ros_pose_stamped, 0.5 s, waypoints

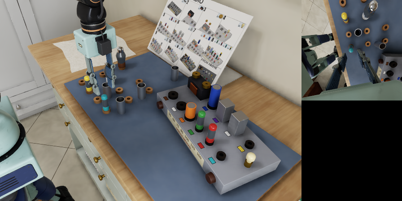R 353 57 136, 0 -1 -100, 100 9 0, 41. Base. Camera 117 -523 600, 44 61 -66, 81 -59 0
pose: {position: {x: 0.3532, y: 0.0566, z: 0.1361}, orientation: {x: 0.673, y: 0.740, z: -0.001, w: 0.003}}
gripper: {position: 0.0411}
base: {forward: 0.0000, left: 0.0000, turn_left: 0.000}

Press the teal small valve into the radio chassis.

pose: {position: {x: 0.3515, y: 0.0620, z: 0.1290}, orientation: {x: 0.670, y: 0.742, z: -0.001, w: 0.000}}
